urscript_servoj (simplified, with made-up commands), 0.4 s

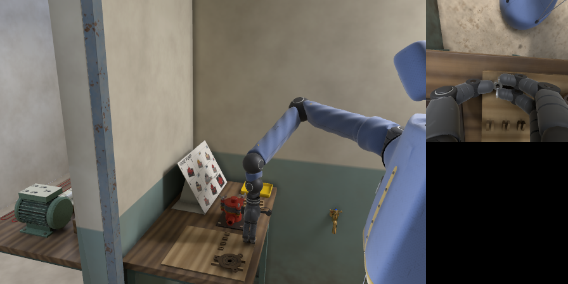R joints 97 46 -120 121 -64 -8 65, 609 -239 11, 0 5 -100, -10 99 5, 7, tips 0 -17 158, 15 13 160, -15 12 161. Torso joints 735. Base. Camera 295 1045 882, 35 -89 -30, -93 -37 1
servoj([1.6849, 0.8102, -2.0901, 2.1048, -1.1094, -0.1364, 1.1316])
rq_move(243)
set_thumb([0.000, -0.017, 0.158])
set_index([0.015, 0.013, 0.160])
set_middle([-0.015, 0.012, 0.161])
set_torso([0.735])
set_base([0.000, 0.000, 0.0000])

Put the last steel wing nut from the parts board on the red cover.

servoj([1.6983, 0.8150, -2.0821, 2.1153, -1.1227, -0.1249, 1.1393])
rq_move(255)
set_thumb([0.000, -0.014, 0.156])
set_index([0.015, 0.011, 0.159])
set_middle([-0.015, 0.008, 0.159])
set_base([0.000, 0.000, -0.0001])
